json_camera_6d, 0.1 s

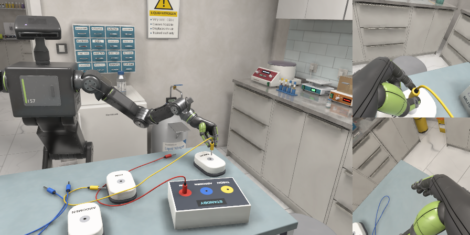R -716 -76 834, 73 68 -10, -59 54 -60, 96, tips 15 -12 123, 21 106 124, 4 106 125, -13 107 122, -28 104 102. L 151 112 1138, 17 90 -41, -96 6 -27, 4, tips 14 -34 125, 15 -60 126, 7 -45 65, -10 -42 58, -22 -41 52. Base. Camera 608, 3 -94 -35
{"right": {"position": [-0.716, -0.076, 0.834], "rotation": [0.355, -0.495, -0.793, -0.585, 0.544, -0.601], "gripper": 0.096, "thumb": [0.015, -0.012, 0.123], "index": [0.021, 0.106, 0.124], "middle": [0.004, 0.106, 0.125], "ring": [-0.013, 0.107, 0.122], "little": [-0.028, 0.104, 0.102]}, "left": {"position": [0.151, 0.112, 1.138], "rotation": [0.212, -0.439, -0.873, -0.962, 0.063, -0.265], "gripper": 0.004, "thumb": [0.014, -0.034, 0.125], "index": [0.015, -0.060, 0.126], "middle": [0.007, -0.045, 0.065], "ring": [-0.010, -0.042, 0.058], "little": [-0.022, -0.041, 0.052]}, "base": [0.000, 0.000, 0.000]}

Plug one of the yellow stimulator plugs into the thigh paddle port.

{"right": {"position": [-0.716, -0.076, 0.834], "rotation": [0.354, -0.495, -0.793, -0.585, 0.545, -0.601], "gripper": 0.096, "thumb": [0.015, -0.012, 0.123], "index": [0.021, 0.106, 0.124], "middle": [0.004, 0.106, 0.125], "ring": [-0.013, 0.107, 0.122], "little": [-0.028, 0.104, 0.102]}, "left": {"position": [0.150, 0.115, 1.137], "rotation": [0.222, -0.468, -0.855, -0.961, 0.042, -0.273], "gripper": 0.000, "thumb": [0.016, -0.042, 0.122], "index": [0.016, -0.052, 0.124], "middle": [0.007, -0.045, 0.065], "ring": [-0.010, -0.043, 0.057], "little": [-0.021, -0.041, 0.052]}, "base": [0.000, 0.000, 0.000]}
